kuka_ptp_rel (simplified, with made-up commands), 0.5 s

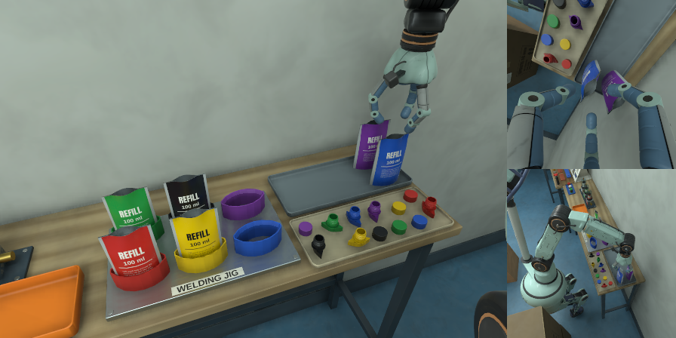R joints 47 15 94 9 64 -28, 330 -342 170, 0 1 -100, 93 -38 -1, 55, tips 0 -35 147, 31 18 146, -30 18 146. Torso joints 166. Camera 33 278 523, 63 -48 -61, -63 -78 -4

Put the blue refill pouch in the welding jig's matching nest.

PTP_REL {A1 -0.01, A2 0.55, A3 0.74, A4 0.11, A5 -1.26, A6 -0.22}
